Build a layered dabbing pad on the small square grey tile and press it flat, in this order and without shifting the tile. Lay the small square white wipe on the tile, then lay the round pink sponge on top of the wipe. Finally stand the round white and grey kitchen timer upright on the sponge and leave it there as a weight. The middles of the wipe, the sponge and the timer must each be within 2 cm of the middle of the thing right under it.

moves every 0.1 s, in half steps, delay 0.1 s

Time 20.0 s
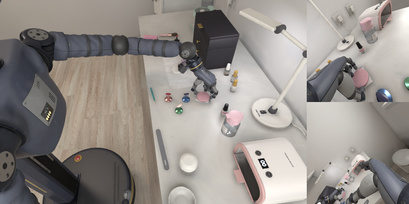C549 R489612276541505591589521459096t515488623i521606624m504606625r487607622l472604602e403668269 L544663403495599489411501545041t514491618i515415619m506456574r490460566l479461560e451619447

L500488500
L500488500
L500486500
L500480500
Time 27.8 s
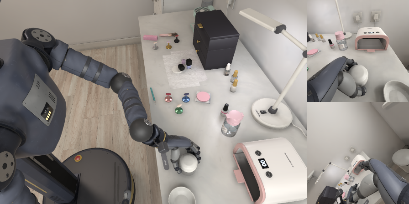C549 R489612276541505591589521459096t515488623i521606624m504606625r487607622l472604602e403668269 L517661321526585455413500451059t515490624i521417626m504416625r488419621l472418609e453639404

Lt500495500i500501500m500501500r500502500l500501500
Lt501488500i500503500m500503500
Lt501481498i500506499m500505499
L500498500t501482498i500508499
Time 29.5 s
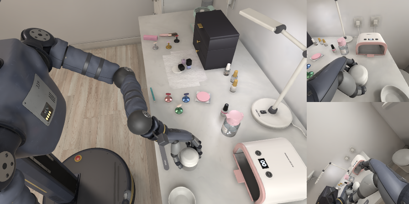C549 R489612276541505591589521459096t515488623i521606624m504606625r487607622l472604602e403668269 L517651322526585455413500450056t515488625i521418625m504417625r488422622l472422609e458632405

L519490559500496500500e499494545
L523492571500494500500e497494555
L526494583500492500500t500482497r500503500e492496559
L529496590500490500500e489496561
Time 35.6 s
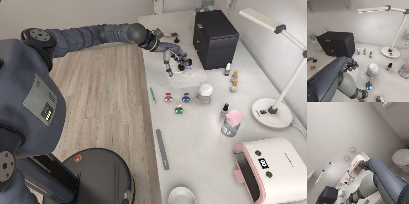C549 R489612276541505591589521459096t515488623i521606624m504606625r487607622l472604602e403668269 L515628411535585461426499433077t515499624i521408625m504407626r488407622l473408608e429616469

hold
hold
hold
hold
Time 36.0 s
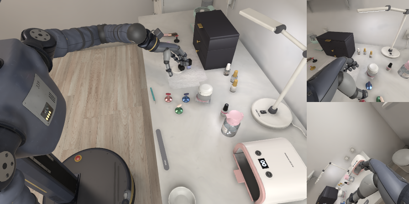C549 R489612276541505591589521459096t515488623i521606624m504606625r487607622l472604602e403668269 L515628411535585461426499433077t515499624i521408625m504407626r488407622l473408608e429617469

done
